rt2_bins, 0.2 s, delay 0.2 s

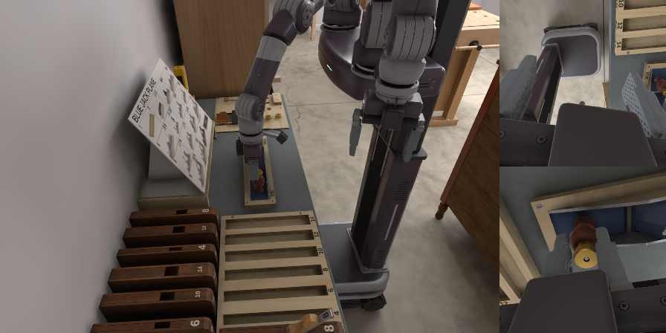R 389 205 90, 0 -1 -100, 0 -100 1, 29. L 133 444 322, 0 -1 -100, 96 -28 0, 94. Base. Camera 400 971 716, 0 -79 -62, -100 4 -5

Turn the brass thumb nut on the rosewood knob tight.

0 126 124 128 128 128 128 176 127 129 128 128 128 128 0 128 128 128
